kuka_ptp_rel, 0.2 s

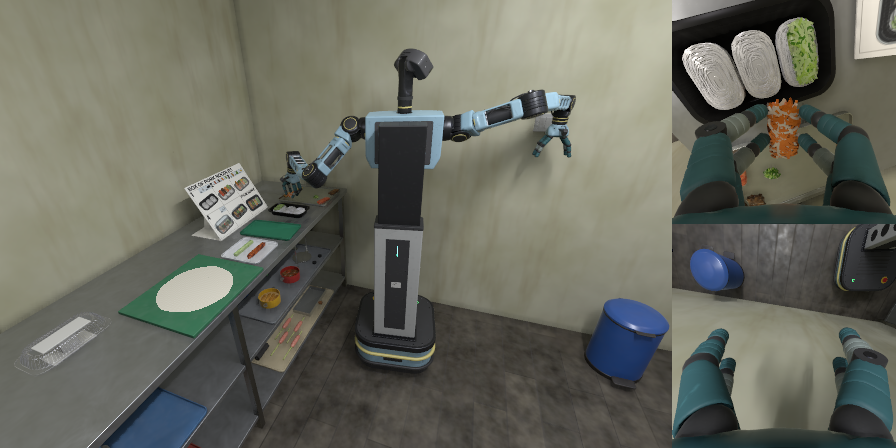R joints 47 124 -62 85 -66 83 55, 214 -671 1134, 0 0 -100, 0 100 0, 112, tips 19 -66 131, 19 66 131, -19 66 131, -19 -66 131. L joints -41 30 55 106 -137 86 31, 197 617 898, 9 18 -98, 41 89 20, 32, tips 19 23 131, 19 -25 131, -19 -24 131, -19 24 131. Torso joints 791. Base. Camera -1449 -35 1576, 87 21 -45, 21 -98 -5

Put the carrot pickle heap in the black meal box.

L: PTP_REL {A1 -0.51, A2 -3.55, A3 2.90, A4 -0.83, A5 -2.02, A6 -1.05, A7 1.96}
L: GRIP(17.0)
